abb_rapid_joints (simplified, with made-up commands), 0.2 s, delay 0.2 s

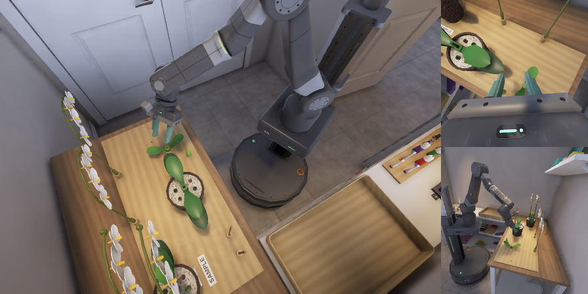R joints 40 38 81 35 45 110, 526 -338 195, 51 10 -85, 17 -99 -1, 44. Torso joints 489. Base. Camera 708 57 874, -37 -26 -89, -62 79 2
MoveAbsJ [39.5,38.3,80.9,34.8,45.0,109.5], v10, fine, tool0;
g_MoveTo 43.6;
Set_torso [489.0];
Set_base [0.0,0.0,0.0];

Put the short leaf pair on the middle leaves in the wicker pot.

MoveAbsJ [38.6,42.7,85.3,30.3,30.2,125.5], v200, fine, tool0;
Set_base [-0.1,-0.2,0.0];
